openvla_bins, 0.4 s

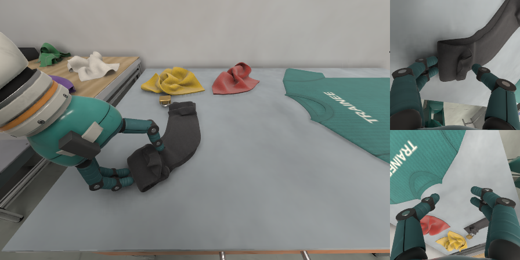R 345 -129 203, -1 73 68, -53 57 -62, 60, tips 0 -39 146, 12 38 147, -12 38 147. L -102 58 248, 31 51 80, 73 -67 14, 65, tips 0 42 145, 12 -41 146, -12 -41 146. Base. Head -3 43. Camera 404, 0 -73 -68

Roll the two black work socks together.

128 128 128 128 128 128 122 128 128 128 128 128 128 128 128 128 128 132 132 128 128 128 133 128 128 128 128 128 128 128 128 128 128 128 128 128 128
